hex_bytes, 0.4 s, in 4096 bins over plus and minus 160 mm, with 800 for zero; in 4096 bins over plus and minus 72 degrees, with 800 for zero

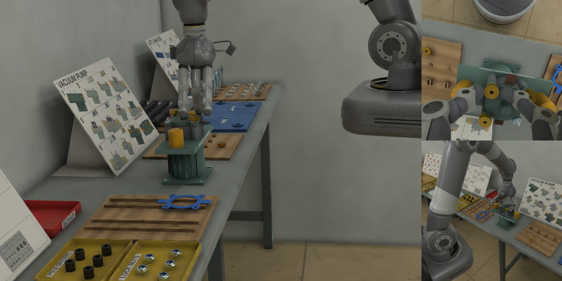R -50 352 1594, 0 100 0, -6 0 -100, 26, tips 0 -26 176, 30 122 160, 0 24 178, -30 119 162. Base. Camera 541, -2 27 96, 100 6 0

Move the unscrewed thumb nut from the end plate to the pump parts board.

8007FF7F27FF803D18D448008008008008227E280080080080081A7ED800800800
